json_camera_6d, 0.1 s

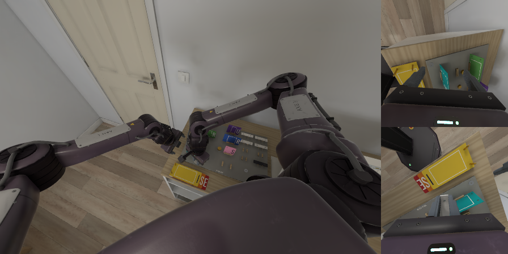R 32 178 668, 0 62 79, -69 -57 45, 19. L -69 97 711, 24 32 92, 50 -85 16, 96. Base. Head -26 52. Camera 754, 0 -62 -79
{"right": {"position": [0.032, 0.178, 0.668], "rotation": [-0.725, 0.543, -0.425, -0.689, -0.568, 0.449], "gripper": 0.019}, "left": {"position": [-0.069, 0.097, 0.711], "rotation": [-0.830, -0.419, 0.368, 0.501, -0.850, 0.164], "gripper": 0.096}, "base": [0.000, 0.000, 0.000], "head": [-0.450, 0.899]}

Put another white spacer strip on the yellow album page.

{"right": {"position": [-0.024, 0.204, 0.660], "rotation": [-0.562, 0.649, -0.513, -0.827, -0.443, 0.346], "gripper": 0.000}, "left": {"position": [-0.071, 0.045, 0.726], "rotation": [-0.767, -0.497, 0.406, 0.525, -0.850, -0.049], "gripper": 0.096}, "base": [0.000, 0.000, 0.000], "head": [-0.450, 0.899]}
